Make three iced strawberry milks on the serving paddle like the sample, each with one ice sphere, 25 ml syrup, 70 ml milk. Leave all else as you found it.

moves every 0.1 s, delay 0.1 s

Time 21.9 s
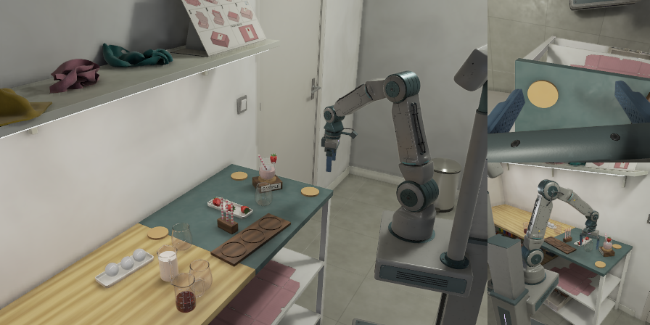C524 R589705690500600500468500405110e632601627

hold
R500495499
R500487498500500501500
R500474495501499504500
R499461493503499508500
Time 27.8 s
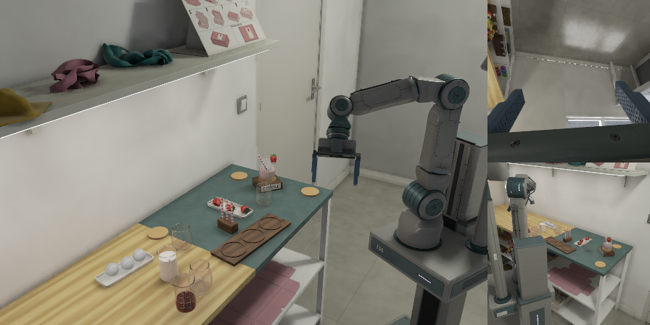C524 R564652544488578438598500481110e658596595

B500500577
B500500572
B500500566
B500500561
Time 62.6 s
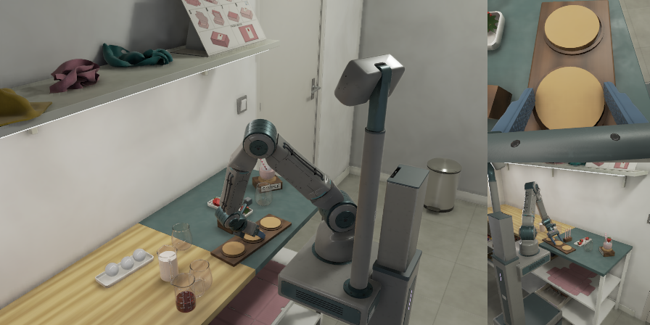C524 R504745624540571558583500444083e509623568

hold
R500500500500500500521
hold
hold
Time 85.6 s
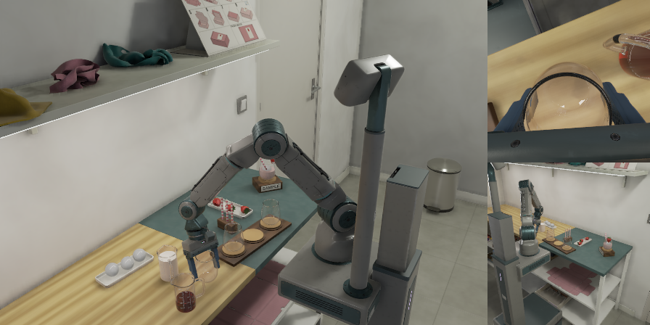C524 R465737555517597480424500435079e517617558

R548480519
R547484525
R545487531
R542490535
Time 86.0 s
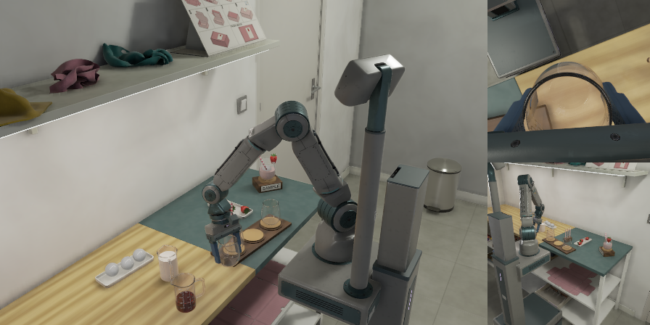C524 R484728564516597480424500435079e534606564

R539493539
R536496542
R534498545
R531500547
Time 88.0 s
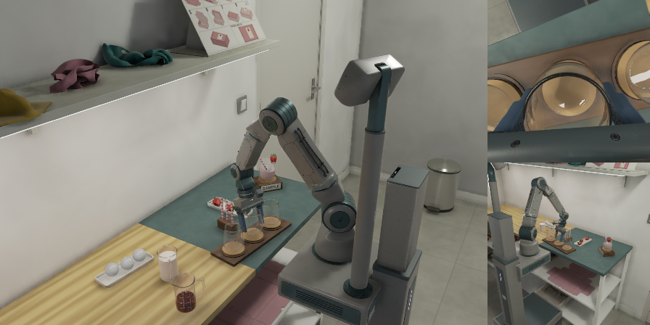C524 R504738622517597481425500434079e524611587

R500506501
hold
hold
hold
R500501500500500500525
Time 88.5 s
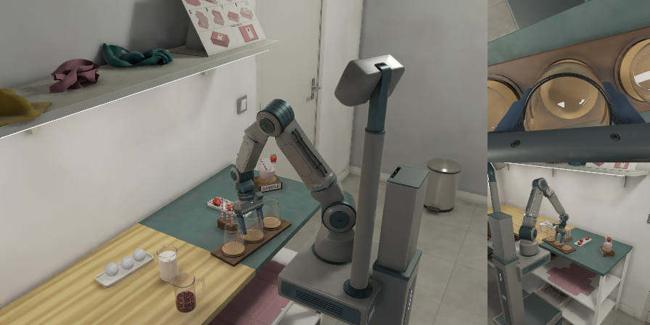C524 R504741622517597481425500434079e522613588

hold
hold
hold
R499495501
R498486503
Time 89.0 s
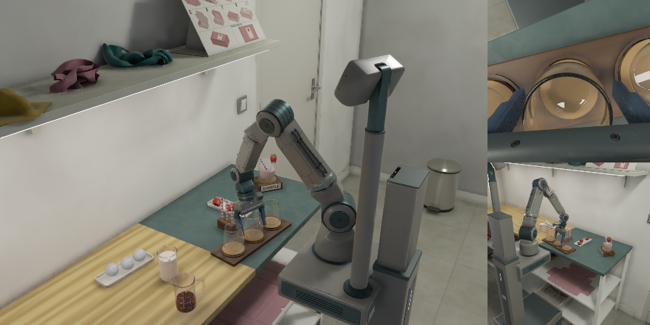C524 R504741622517597481425500434104e521613588

R496472505
R495459506501499500500
R491455504502496501500
R485459499503493502500
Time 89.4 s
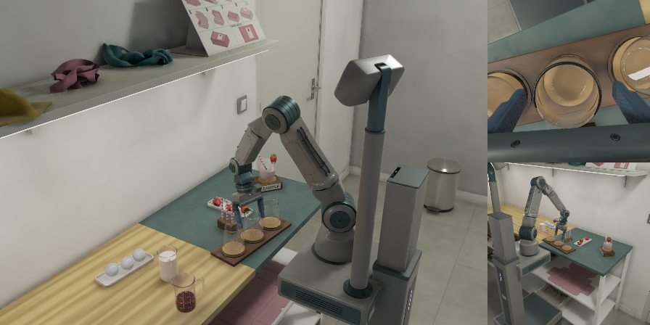C524 R502730624517597481425500434104e528609586

R472470493504489504500
R458482488505486505500
R448491485505483506500
R444495484505482507500e483507487
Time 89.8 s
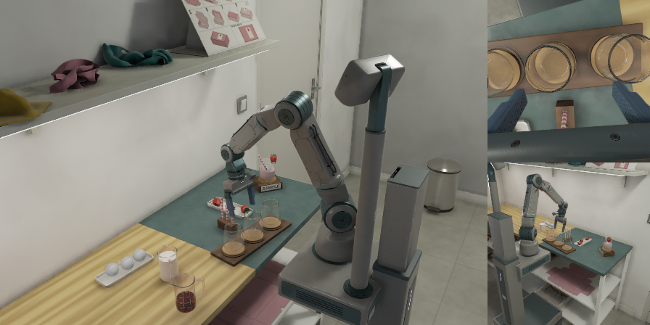C524 R491717622514598489435500424104e535605581

R443498484505483507500e481509488
R443499484505483508500e481510491
R444501484504483508500
R444502484503483508500
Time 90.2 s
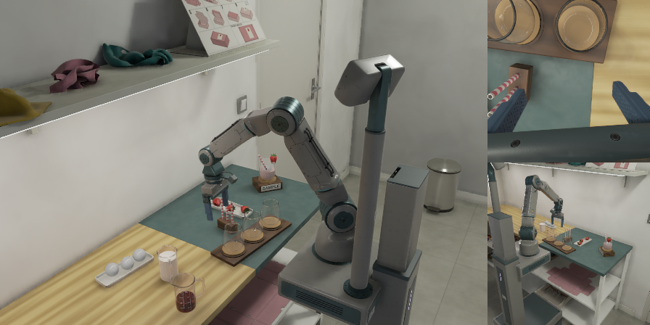C524 R468716614506600498456501410104e527608576

R444504483503483508500
R444506483502482509500
R444508483502482510500
R444509483501483510500
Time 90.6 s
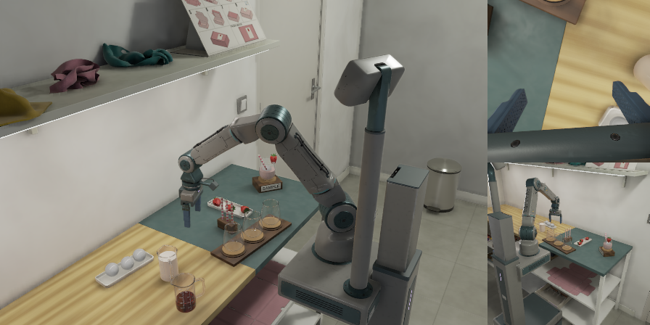C524 R444718606495600502480501402104e518614575

R444512482501483509500
R445514483500483509500
R447516483500484508500
R449517484499487507500
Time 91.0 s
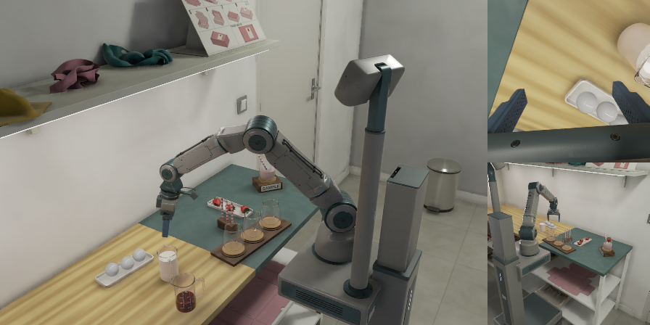C524 R422723598482598500505500400104e508623576

R457516486499492505500
R468513490499496503500
R482508495
R492503498
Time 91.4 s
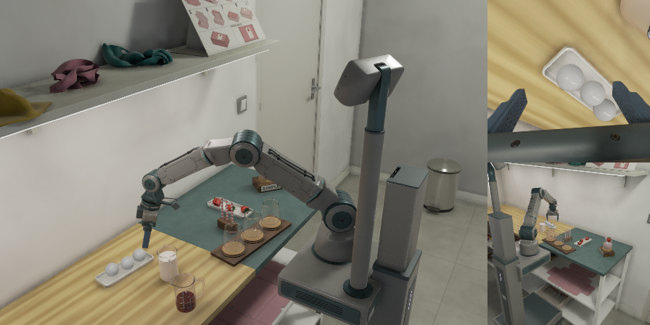C524 R404729591476597495518500402104e497635577

Re499501496
R501500500
hold
hold
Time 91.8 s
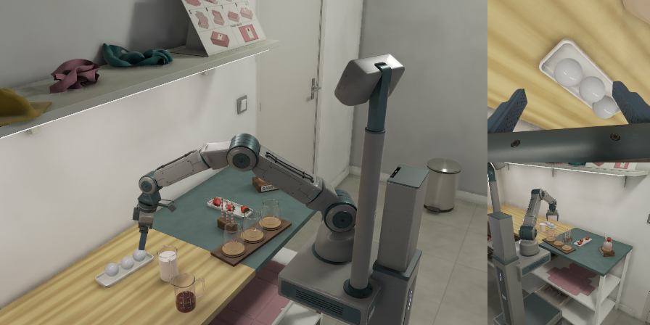C524 R402730591475597495519500402104e496637576

hold
R498508500500500500462
R496518500
R493530500
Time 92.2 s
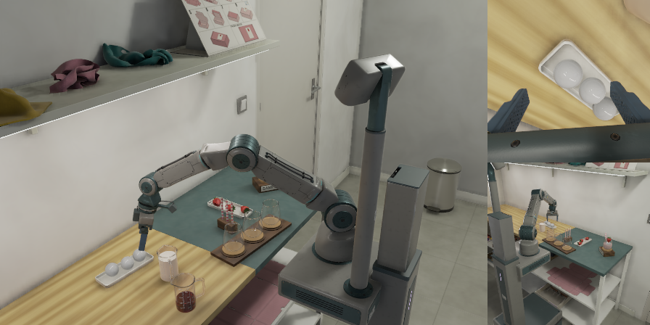C524 R402732591475597495519500402083e495638576

R491535500500500501500
R491532500
R494522500
R497510500
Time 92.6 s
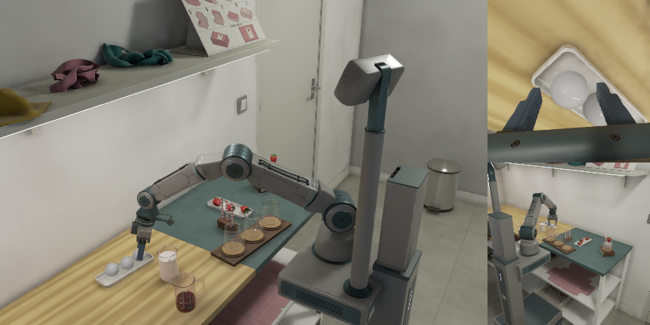C524 R398745591475597495519500402066e490646577

hold
R500500500
hold
R500500500500500500477
hold
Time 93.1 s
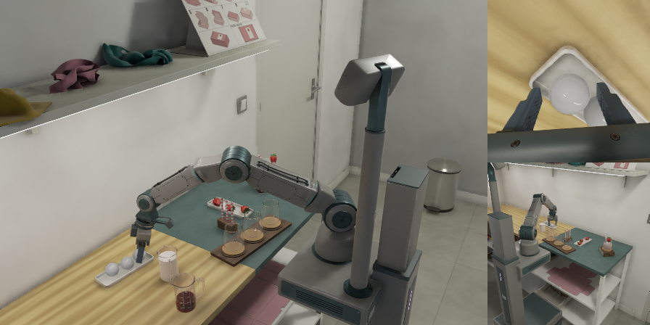C524 R398747590474597495519500402066e489648577

hold
hold
R501498500
R501491500
R503481500
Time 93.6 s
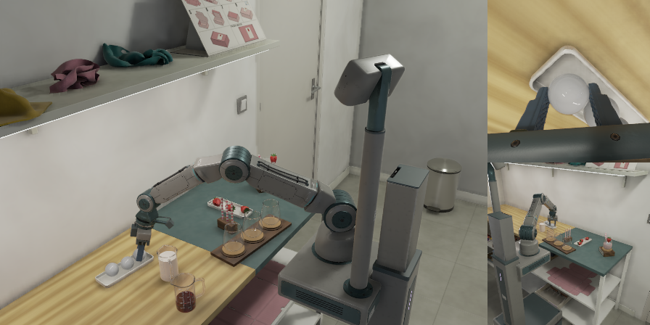C524 R398747591474597495519500402047e489648577

R513469501501501499500
R525461502501502498500
R535458503500503497500
R541462504500504495500
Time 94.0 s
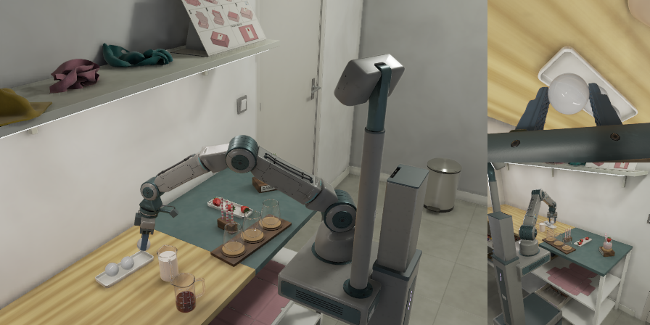C524 R405733591476597497517501401047e495638576

R547468505501505494500
R551473505501505494500
R554478505500505494500e534468492
R555483505500505494500
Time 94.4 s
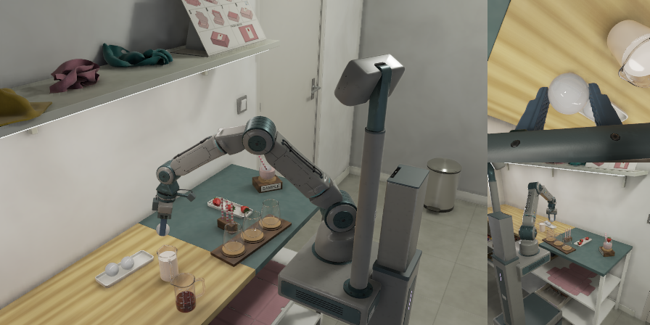C524 R424720594482598499510501401047e508622574

R556488505500505494500
R557491506500505494500
R558494506500506494500
R558497505500506494500
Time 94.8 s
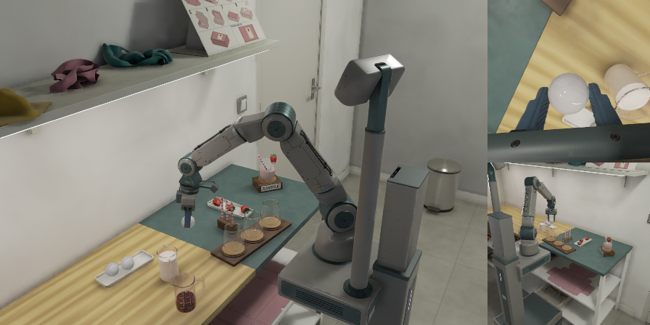C524 R447715597490599500503500400047e523611573

R558499505500505494500
R558500506500505494500
R557504506500504495500
R552507504500503496500
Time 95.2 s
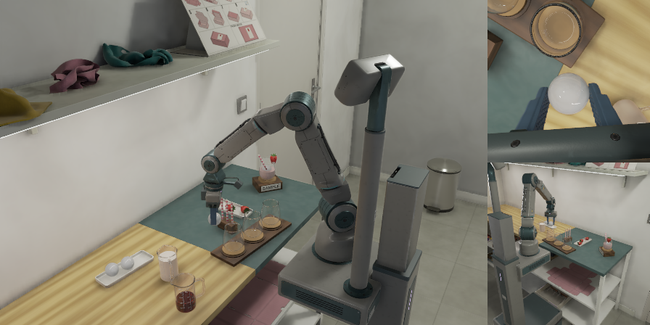C524 R471714600497600501495501400047e538603574

R537512503500502497500
R521513502
R508510501
hold
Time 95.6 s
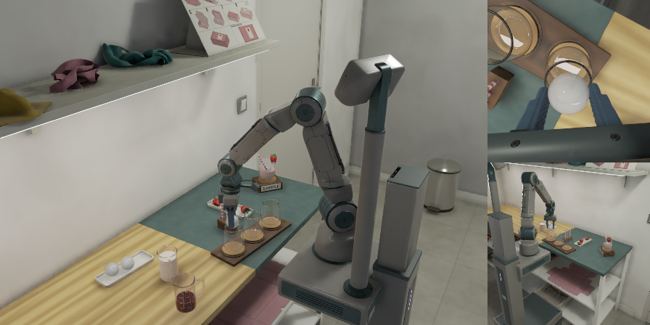C524 R484719601500600501493501400047e545600576

hold
hold
R500503501
R500506501499500500500
R499508500
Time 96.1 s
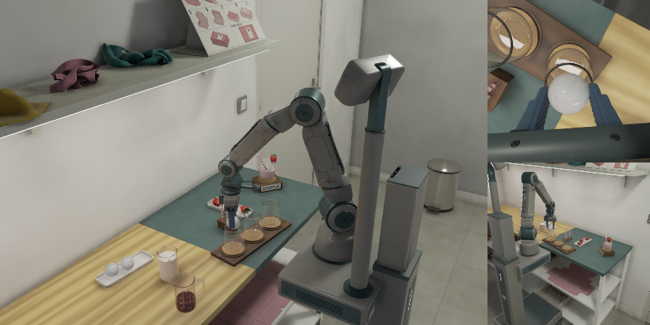C524 R484720601500600501493501400047e544601576

R499507500
R499505500
hold
R500500500
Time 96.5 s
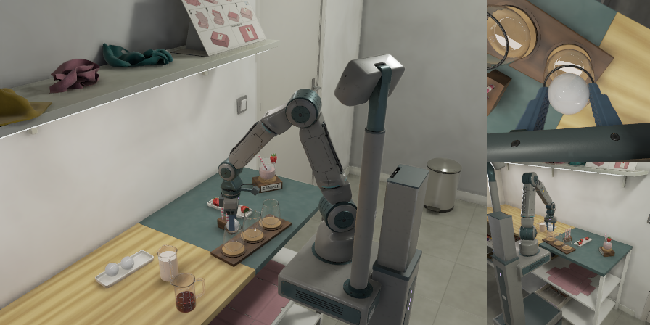C524 R484723601500600500493500400047e542602576

hold
R501500500500500500527
R500500500
hold
hold
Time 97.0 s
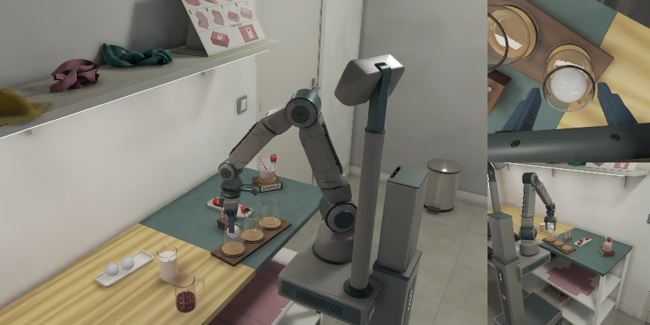C524 R484723601500600500493500400074e542602576

R500498500
R499490500
R496482499
R482475496500500501500
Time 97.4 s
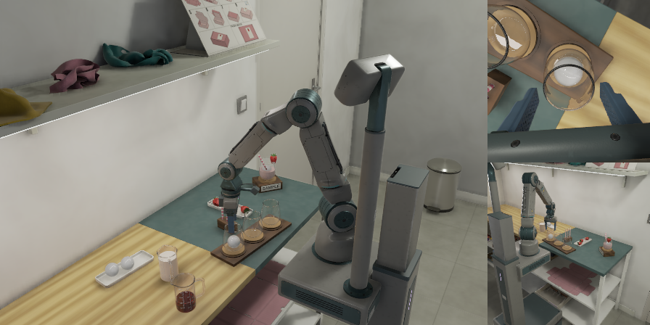C524 R484721601500600500493500400074e543601576

R466473492500500502500
R452477490500500503500e484506491
R446483489500500504500
R443489487501500505500
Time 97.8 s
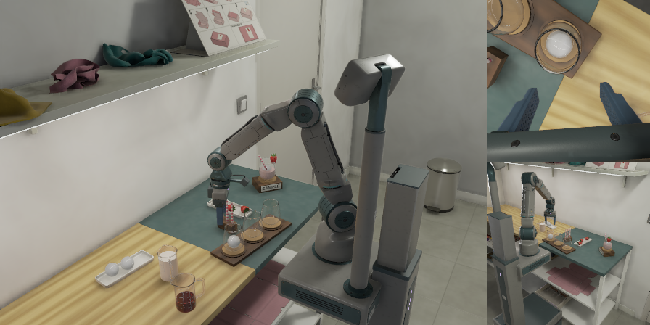C524 R472711598498600500493500400074e542602574

R443492488501500506500
R443495488500500506500
R443497488500500506500
R443503488501500505500
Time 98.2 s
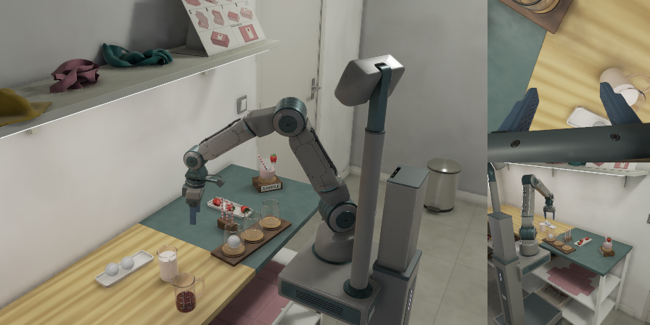C524 R448707592491600501493500400074e529607571

R444508487501500505500
R444514488500500506500
R446520489500500506500
R448525490501500506500
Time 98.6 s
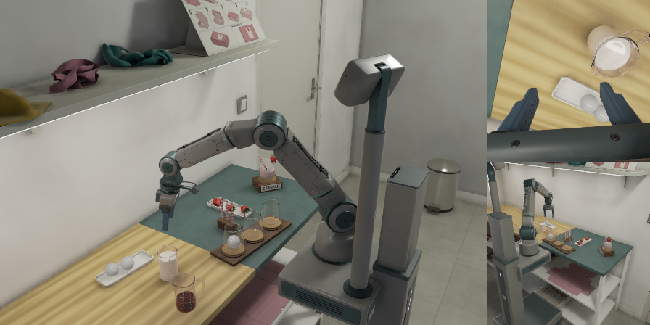C524 R425710586484599501493500400074e514618568

R450529489501500506500
R453531490500500506500
R457530491500500505500
R467525494
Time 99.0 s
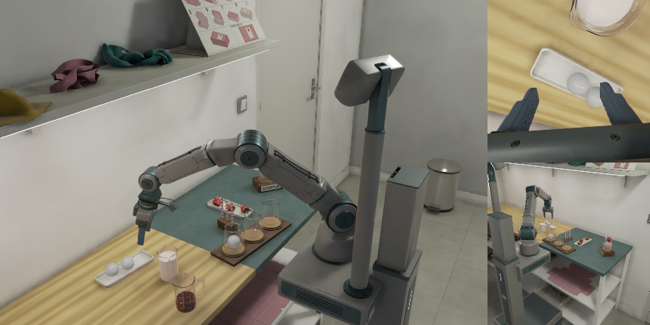C524 R404722581477597502493500400074e500633567

R478518496
R489509499
hold
hold
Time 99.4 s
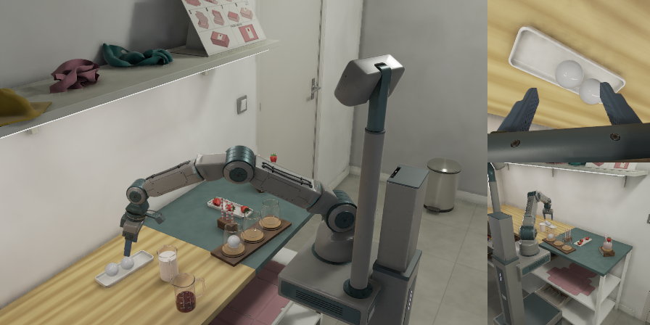C524 R394730579475597502493500400074e492644567

hold
R499505500500500500492
R497511500
R494520500
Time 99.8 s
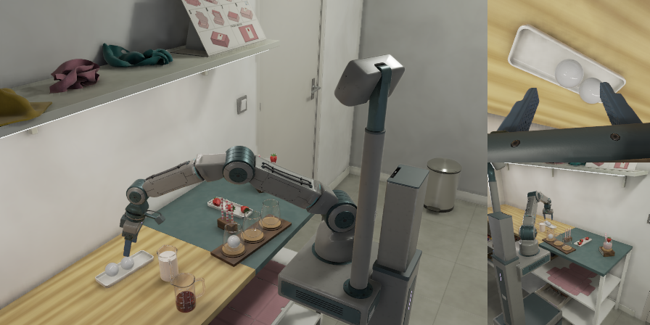C524 R394730579474597502493500400066e492644567

R492527500
R492529501
R493527501
R495520501
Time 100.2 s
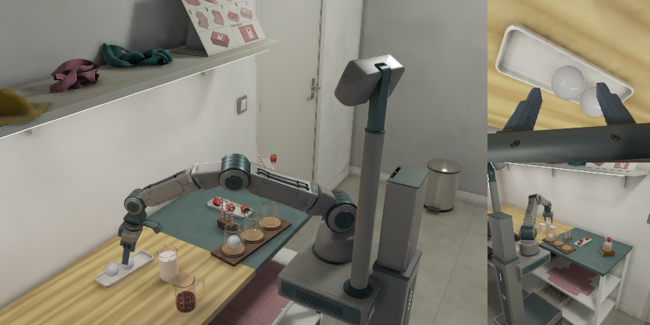C524 R391741578475597502493500400066e488651567

R497514501
R498506501
hold
hold
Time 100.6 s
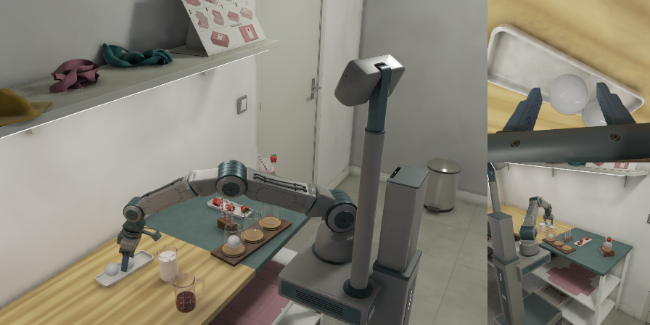C524 R390747579475597502493500400066e486656568

hold
R500500500500500501477
hold
hold
hold
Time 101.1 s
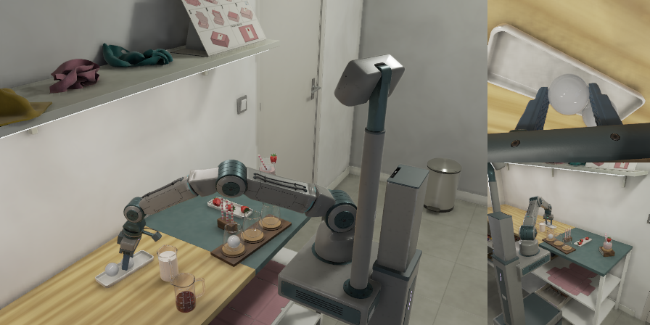C524 R390747579474596502493500400047e486656568

R501494500e501498494
R502485501e503493495
R508474503e507481498
R518464509500501499500e516467501
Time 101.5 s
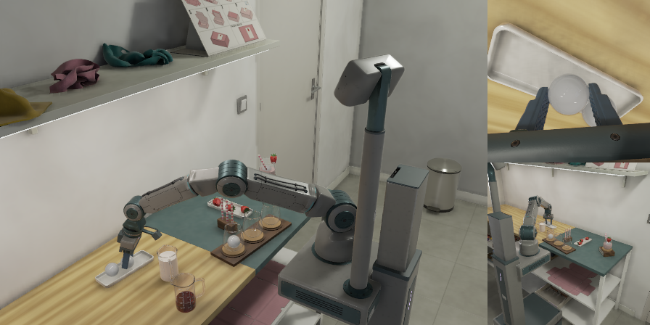C524 R390745579474596502493500400047e487655566

R528458513500502498500e522458502
R534457515500503498500
R536459516500505498500
R538460517500506497500
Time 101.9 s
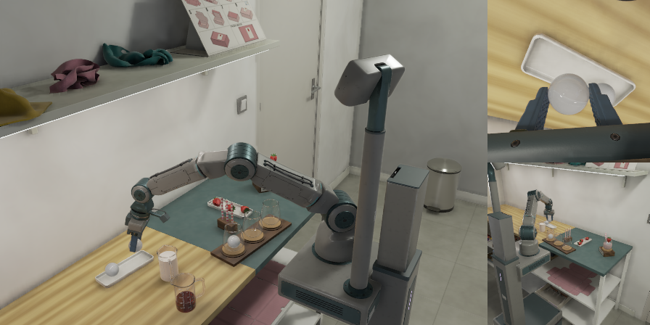C524 R399729584475597502491500400047e495639567

R539462518500506496500
R541465519499506496500
R543468520499506497500
R545470522499506497500
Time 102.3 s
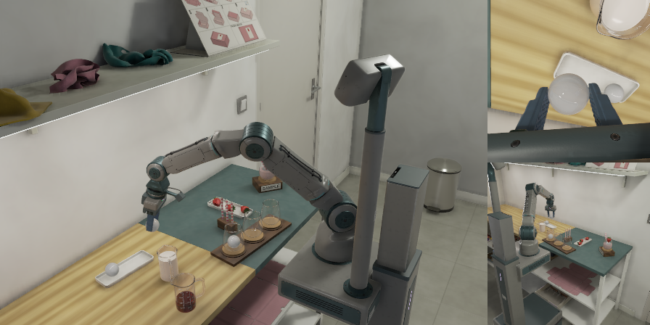C524 R415713591479598504482500402047e508623569

R546474522499506496500
R548478523499506496500
R549483523500506497500
R551487523499506497500
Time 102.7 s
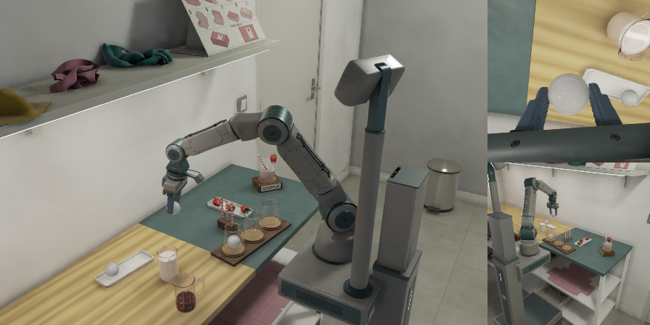C524 R434702601484599504474500403047e522612572

R551492524499506496500
R551496524499506496500
R552499524499506497500e529487504
R553501524499506497500
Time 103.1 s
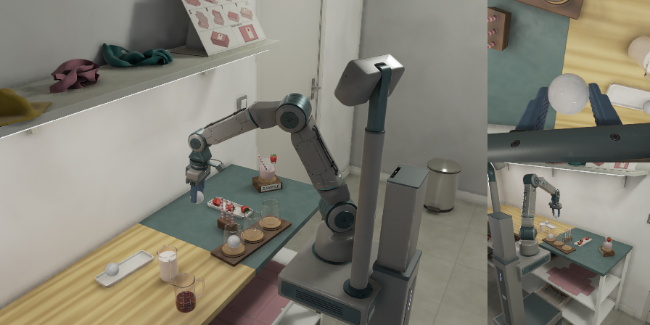C524 R454698611488599505466500406047e536604575

R552504524499506497500
R551506524499506497500
R551507524498506497500
R551509523498506497500
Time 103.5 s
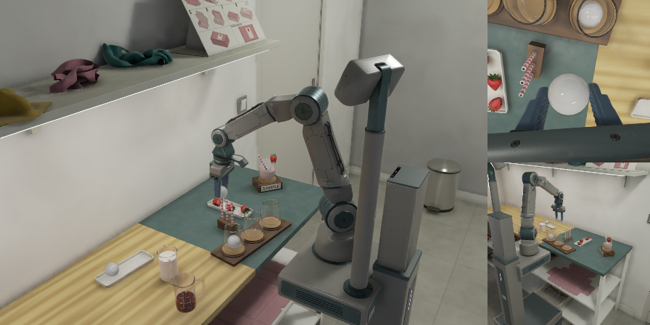C524 R476699622492600504458500409047e548600578

R551512523499506497500
R550514523499506497500
R549516523499506497500
R548519523499506497500
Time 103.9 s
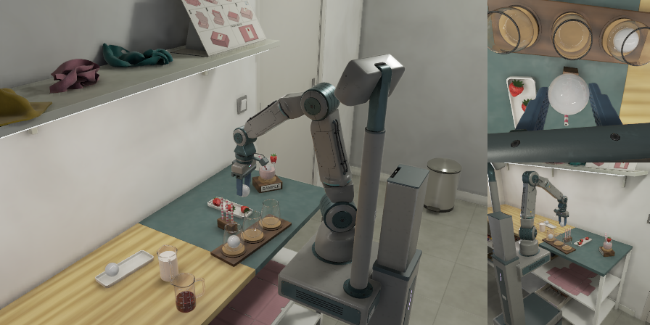C524 R497704632496600502450500413047e556598581

R546522522499504498500
R543525520499503498500
R534526516
R522524510
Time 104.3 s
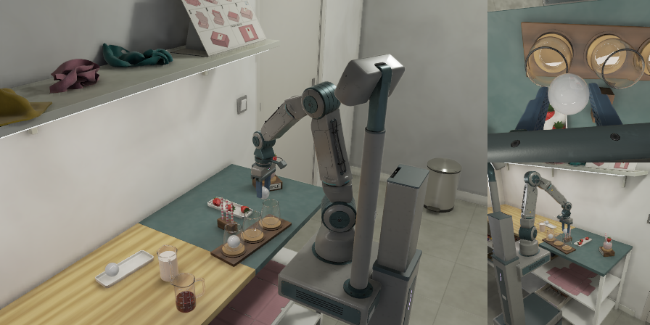C524 R516713642499600500444500417047e556598585

R510516505
R503507502
hold
hold
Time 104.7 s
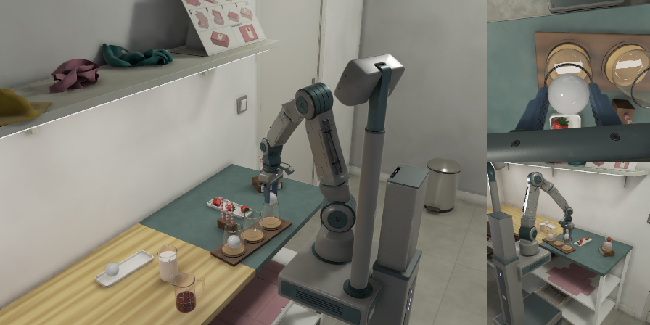C524 R522720645500600501444500417047e551600588

R500503500
R500506500
R499507500
R499506500
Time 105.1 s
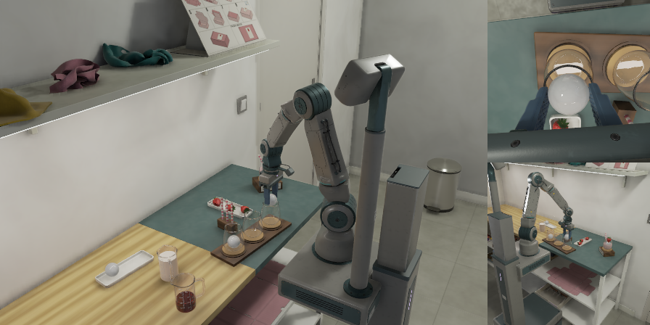C524 R522721645500600501444501417047e550600588

hold
R500501500
hold
hold
R500500500500501500527
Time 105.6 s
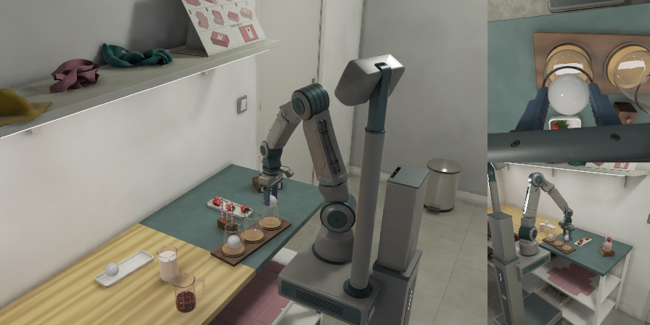C524 R522723645500600501444501417047e549600589

hold
hold
hold
R499495500
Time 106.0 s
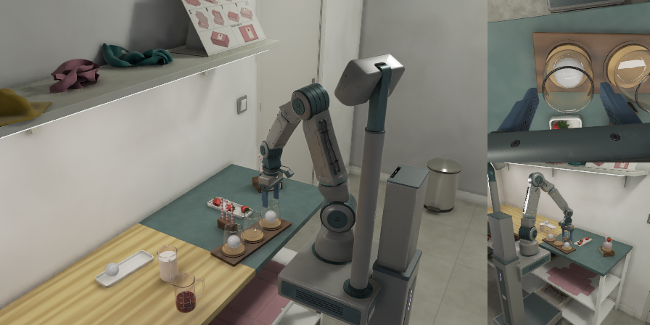C524 R522723645500600501443501418074e549600589

R498486499
R488479494
R473476485500499501500
R459479478501498502500
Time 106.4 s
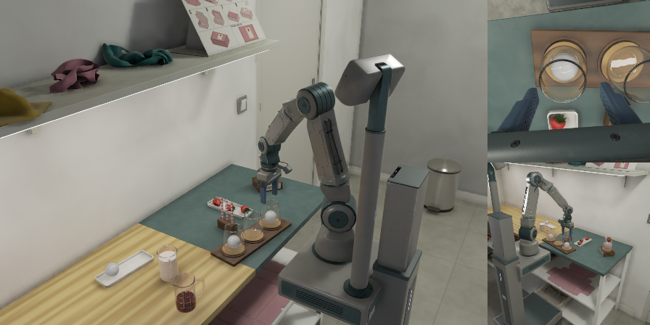C524 R518717643500600501443500418074e552599587

R453484474502498503500
R450488474503498504500
R449491473503497505500
R449493473503497505500e488502489
